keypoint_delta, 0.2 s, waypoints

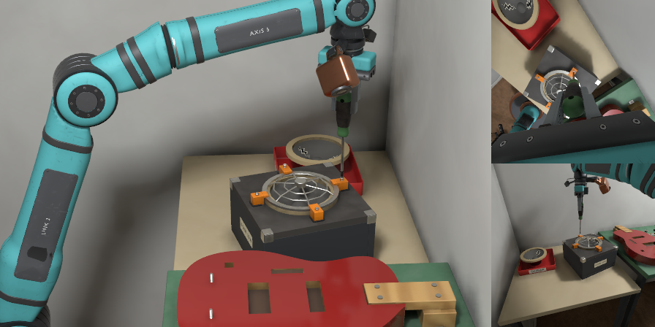R 197 712 1585, -1 100 0, 91 1 -42, 31. Base. Camera 1814, -1 47 88, 100 2 0

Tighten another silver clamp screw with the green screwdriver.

R498500499508500469498499531 B500500500
